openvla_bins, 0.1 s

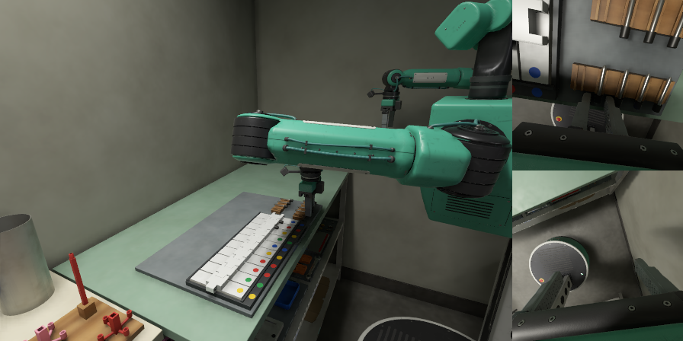R 598 -201 1209, 4 95 30, 61 -26 75, 110. L 190 144 942, 4 95 30, 47 -29 84, 21. Base. Camera 465, -4 -95 -30

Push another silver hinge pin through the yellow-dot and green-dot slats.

128 128 128 128 128 128 255 128 128 128 128 128 128 1 128 128 128
